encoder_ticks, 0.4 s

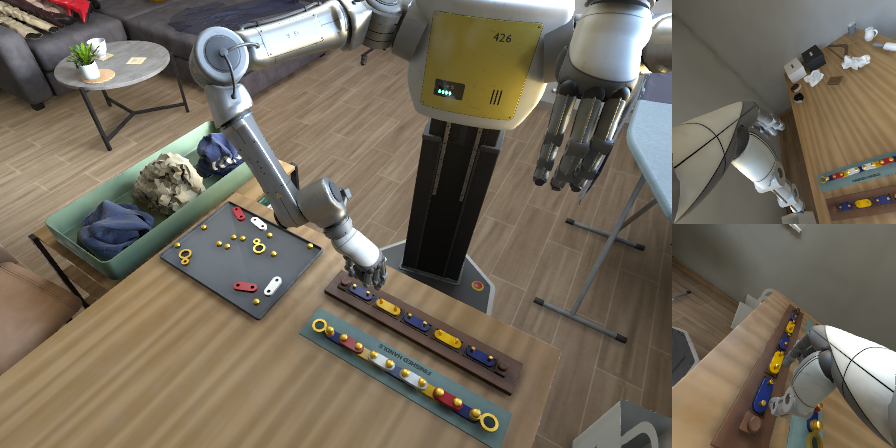R joints 80 55 -124 106 -52 1 124, 477 -118 85, 0 0 -100, 24 97 0, 34, tips 13 16 134, 16 85 135, 6 47 80, -10 43 71. L joints 100 63 -58 123 83 -96 81, 581 129 582, 0 0 -100, -100 0 0, 104, tips 9 10 133, 25 -112 135, 6 -113 135, -11 -113 131. Torso joints 774. Base. Camera 1056 45 863, -66 -27 -71, -37 93 -1
2961,2671,636,3253,1453,2065,3464,34,13,16,134,16,85,135,6,47,80,-10,43,71,3185,2761,1388,3446,2997,950,2975,104,9,10,133,25,-112,135,6,-113,135,-11,-113,131,774,0,0,2048

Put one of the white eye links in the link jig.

2997,2673,568,3275,1479,1984,3505,46,12,8,134,16,93,135,6,47,79,-10,43,71,3185,2762,1389,3446,2997,950,2975,104,9,10,133,25,-112,135,6,-113,135,-11,-113,131,774,0,0,2048
